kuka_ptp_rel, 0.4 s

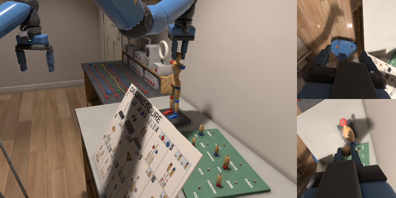R joints 33 43 64 7 -100 -42, 613 -529 1101, 16 3 -99, 19 -98 0, 28. L joints -25 23 93 0 -115 25, 513 13 1061, 0 0 -100, 0 -100 0, 94. Torso joints 840. Base. Camera -330 -408 1325, 91 0 -41, 1 -100 3

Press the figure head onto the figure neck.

R: PTP_REL {A1 -1.41, A2 7.72, A3 -12.26, A4 -0.24, A5 4.64, A6 0.85}
R: GRIP(0.2)
L: PTP_REL {A1 -0.04, A2 0.07, A3 -0.13, A4 -0.02, A5 0.04, A6 0.03}
